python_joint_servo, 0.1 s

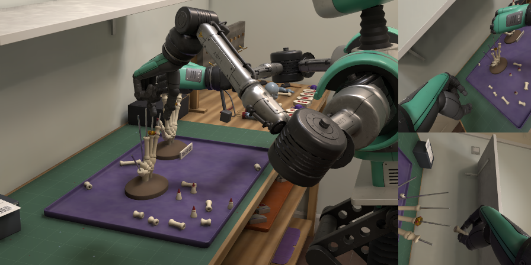R joints 88 29 -83 117 -4 -81 27, 591 -8 269, 82 -41 -41, 56 73 39, 1, tips 16 35 124, 16 56 126, 7 45 62, -10 43 56, -22 42 51. L joints 71 82 -30 120 91 -82 18, 460 300 304, 0 -1 -100, -94 33 0, 10, tips 15 -29 125, 15 -65 126, 6 -43 74, -10 -41 66, -22 -39 60. Torso joints 195. Base. Camera -6 1385 644, 31 -90 -31, -94 -34 3
right.servo_j([1.536, 0.505, -1.448, 2.038, -0.062, -1.413, 0.478])
right.gripper.move(0.001)
right.move_thumb(0.016, 0.035, 0.124)
right.move_index(0.016, 0.056, 0.126)
right.move_middle(0.007, 0.045, 0.062)
right.move_ring(-0.010, 0.043, 0.056)
right.move_little(-0.022, 0.042, 0.051)
left.servo_j([1.232, 1.431, -0.532, 2.096, 1.582, -1.433, 0.306])
left.gripper.move(0.010)
left.move_thumb(0.015, -0.029, 0.125)
left.move_index(0.015, -0.065, 0.126)
left.move_middle(0.006, -0.043, 0.074)
left.move_ring(-0.010, -0.041, 0.066)
left.move_little(-0.022, -0.039, 0.060)
torso.move(0.195)
base.move(0.000, 0.000, 0.000)

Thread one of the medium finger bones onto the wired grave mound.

right.servo_j([1.551, 0.545, -1.516, 2.036, -0.155, -1.276, 0.423])
right.gripper.move(0.000)
right.move_thumb(0.017, 0.044, 0.121)
right.move_index(0.017, 0.047, 0.123)
right.move_ring(-0.010, 0.044, 0.056)
right.move_little(-0.021, 0.041, 0.051)
left.servo_j([1.233, 1.430, -0.532, 2.096, 1.581, -1.434, 0.307])
left.gripper.move(0.011)
left.move_ring(-0.010, -0.040, 0.066)
left.move_little(-0.021, -0.039, 0.060)
